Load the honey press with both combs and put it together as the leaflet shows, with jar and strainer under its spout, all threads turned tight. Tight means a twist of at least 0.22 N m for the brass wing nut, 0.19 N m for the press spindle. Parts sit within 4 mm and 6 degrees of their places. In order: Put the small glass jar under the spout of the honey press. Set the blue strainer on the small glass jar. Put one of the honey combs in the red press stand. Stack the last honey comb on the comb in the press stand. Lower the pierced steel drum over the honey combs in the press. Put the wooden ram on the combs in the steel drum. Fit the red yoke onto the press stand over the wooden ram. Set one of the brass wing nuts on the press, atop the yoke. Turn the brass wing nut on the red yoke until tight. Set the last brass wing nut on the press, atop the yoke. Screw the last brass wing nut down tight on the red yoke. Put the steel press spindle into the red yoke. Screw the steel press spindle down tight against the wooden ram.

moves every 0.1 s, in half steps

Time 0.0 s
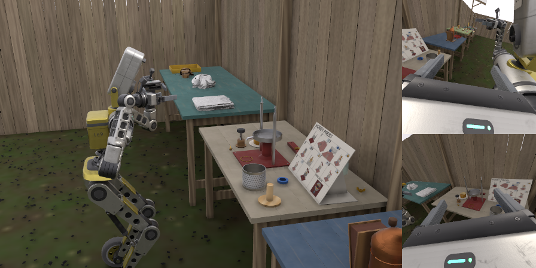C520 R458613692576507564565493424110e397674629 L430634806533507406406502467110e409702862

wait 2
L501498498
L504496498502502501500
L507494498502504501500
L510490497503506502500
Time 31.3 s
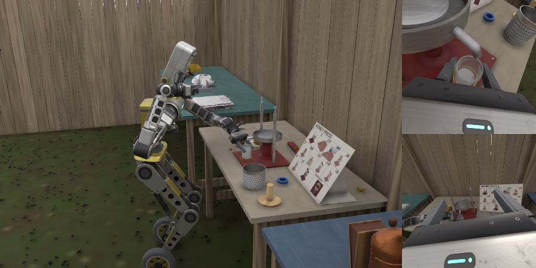C520 R501613724591507541541493409110e426674682 L562722787552557437423500437057e509704889

L500512497
L500514497498500499500
L500512500498500499517
L500508500
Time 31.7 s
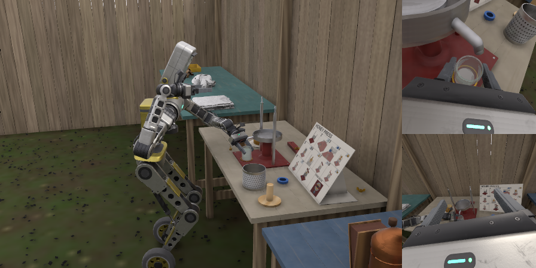C520 R501613724591507541541493409110e426674682 L562725787552557436423500437068e507705888

hold
hold
hold
hold
R513526493500500500496 L489478514
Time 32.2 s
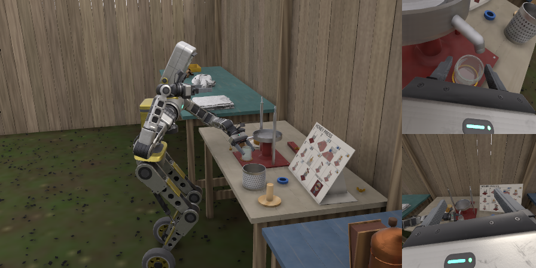C520 R502614724591507541541492409110e426674682 L562725787552557436423500437074e507705888

R527556485500500500489 L475454529
R537578481 L468438541e501470544
R544592479500500500494 L468434548
R547596475 L479438567502498501500
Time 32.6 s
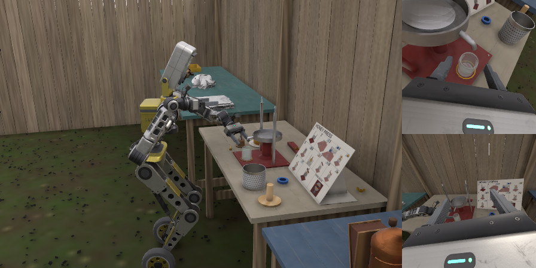C520 R511632720591507541541493409093e419684687 L555712797553557437423500436074e507700897

R547596475500500500495e470536532 L494446584503494502500
R552594475e476524524 L503456594505492504500
R557590476499500502495 L511460597506490505500
R561586476 L519466600505488506500
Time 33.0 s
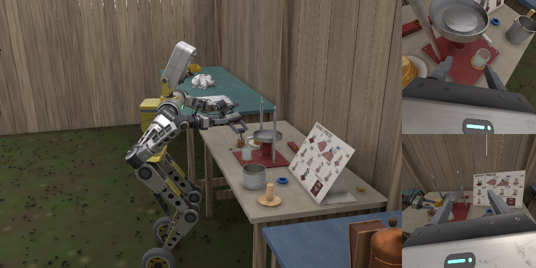C520 R523652714591507541542493409083e414690693 L556702818555561443428500431074e501689912

R567584479500500500497 L526470601505486506500
R574578479 L530472599506486505500
R580574478 L531476594506488505500
R584568479499502502500 L524482577504492505500
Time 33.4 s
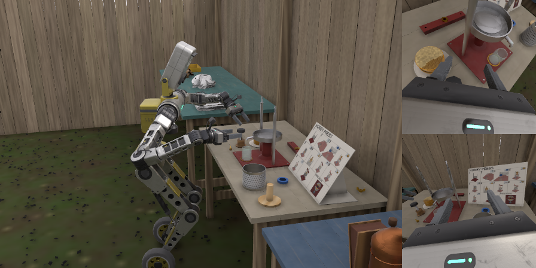C520 R540669710591506541542493409080e421691690 L562696839557565451435500424074e493679924

R587562482 L518486555502494504500
R592556482 L511492529
R595550482
R591544484499500502500
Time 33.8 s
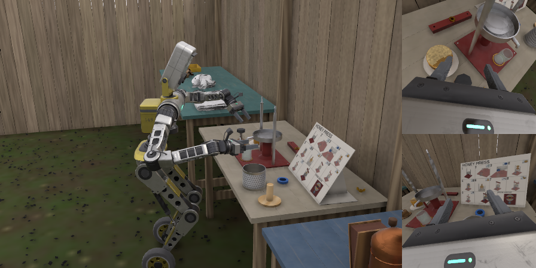C520 R560682707591507541541492409080e436690685 L564695845557566452436500423074e489676926

R587542486498502506500
R587546489497504510500
R589552493495504516500e588502507
R588562500494504528500e594498512
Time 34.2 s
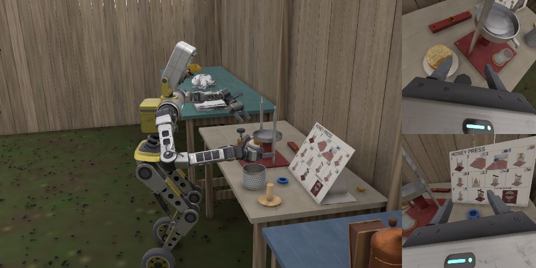C520 R579694705590517539541494409080e455691685 L564695844557566452436500423074e490676926

R585570508489506540500e597486515
R571572512486508550500e595476518
R553570516484512556500
R538568519482512559500
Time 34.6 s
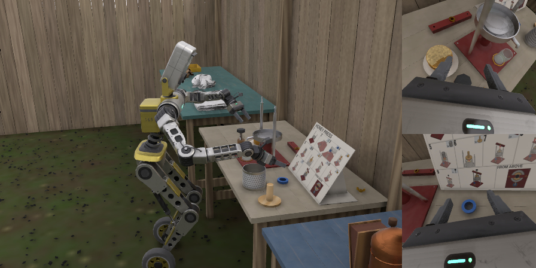C520 R594710709579554530537498407080e476687690 L564695844558566452436500423074e490676926

R526562522481512561500
R517558523481512561500
R514554524482512559500
R511544521485508549500
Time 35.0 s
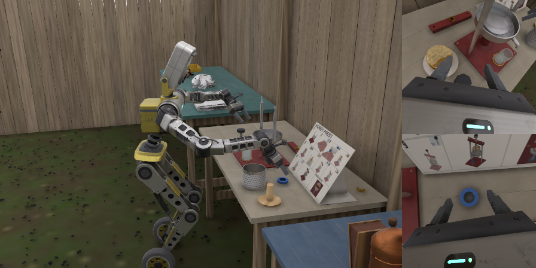C520 R598723715548586515530500405080e497681702 L564695844557566452436500423074e490676926

R508532516489506537500
R502518507493504522500
R500506503
hold
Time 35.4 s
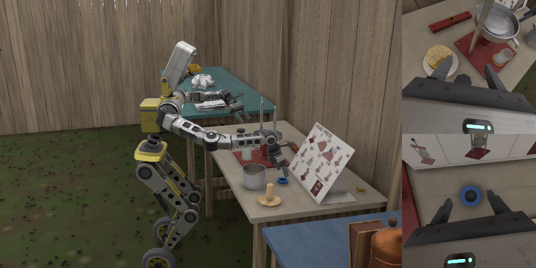C520 R598726716536593510528500404080e506677711 L564695844557566452436500423074e490676926

hold
R500504500
R503518500
R507534501
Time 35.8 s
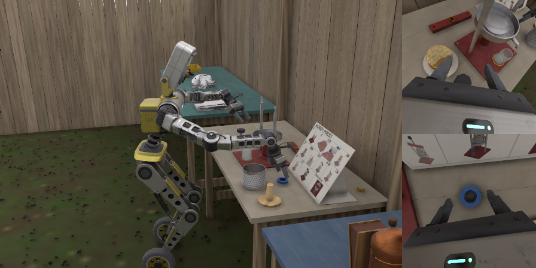C520 R599729716536593510528500404080e506678712 L564695844557566452436500423074e490676926

R509542502
R508540503
R506534502
R504526501
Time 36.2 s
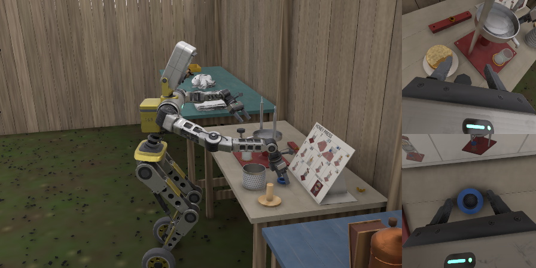C520 R600737717536593511528500404080e508680716 L564695844557566452436500423074e490676926

R503514500
hold
hold
R500500500500500500495
hold
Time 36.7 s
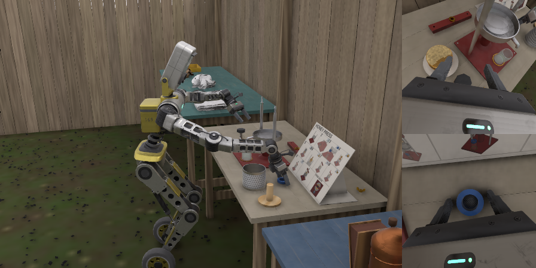C520 R600738717536593511528500404079e509680717 L564695844557566452436500423074e490676926

hold
R500500500500500500495
hold
R500500500500500500495
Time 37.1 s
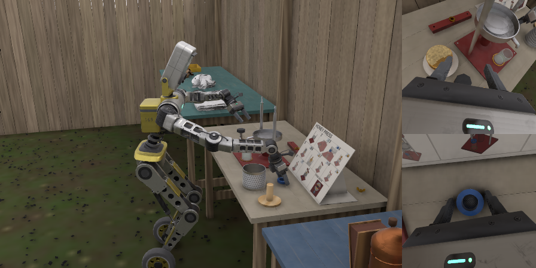C520 R600739717536593511528500404070e509680717 L564695844557566452436500423074e490676926

hold
R500500500500502500495
hold
R498500499499500502495
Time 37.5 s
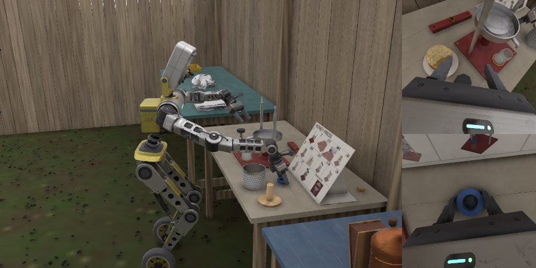C520 R600739717536593510527500404060e509681717 L564695844557566452436500423074e490676926

hold
R500500500500500500495
hold
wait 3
R498472506500498500500
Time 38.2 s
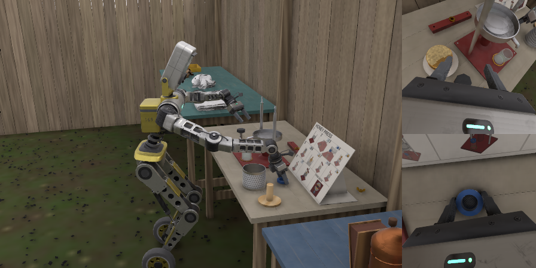C520 R600739717536593510527500404056e509680717 L564695844557566452436500423074e490676926

R492446517500496500500
R474440543500490500500
R459448569500484500500
R449454582502482501500
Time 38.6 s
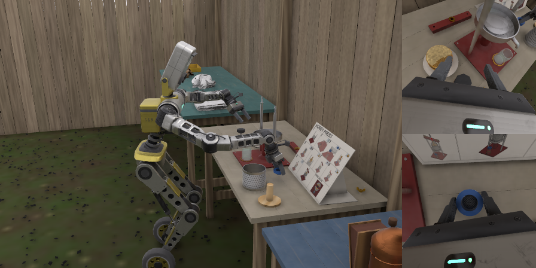C520 R595727726536593512534499406056e504680709 L564695844557566452436500423074e490676926

R447456585502482501500
R444460586502482501500
R443466587502484501500
R438474586502484501500
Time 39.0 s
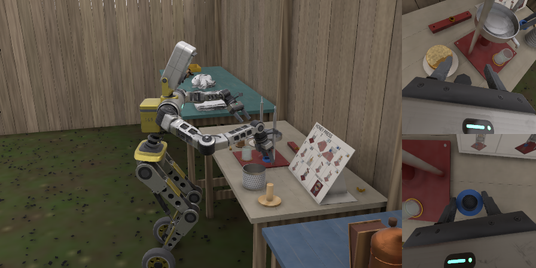C520 R583718744534593517546500411056e500680705 L564695844557566452436500423074e490676926

R436482587500484503500
R434490588499486502500
R434494588500488500500
R439496589502486501500
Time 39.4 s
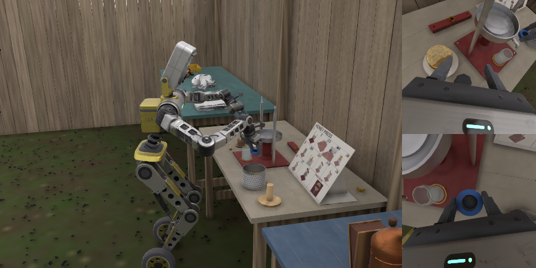C520 R568715763532593520555499416056e500682705 L564695844557566452436500423074e490676926

R446498592502484501500
R466502600502482501500
R486506600500480500500
R499508583500482500500
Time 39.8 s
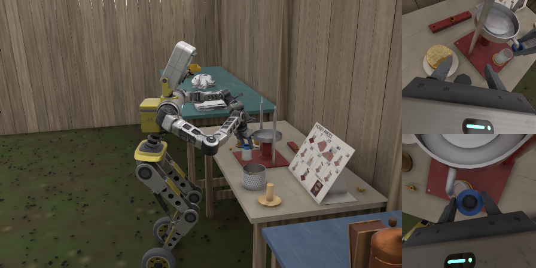C520 R560715785528593524566500425056e506684714 L564695844557566452436500423074e490676926

R504508556500488500500
R505502529500494500500
hold
R500500500
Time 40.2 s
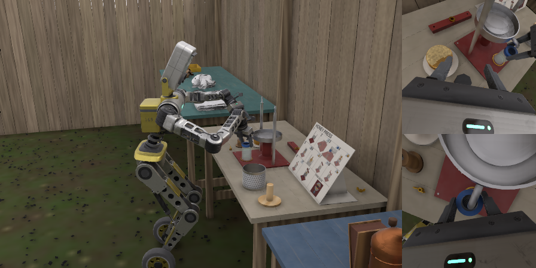C520 R561716793526593526570500429056e509684720 L564695844557566452436500423074e490676926

hold
hold
hold
R502508497
R504514495501500498500
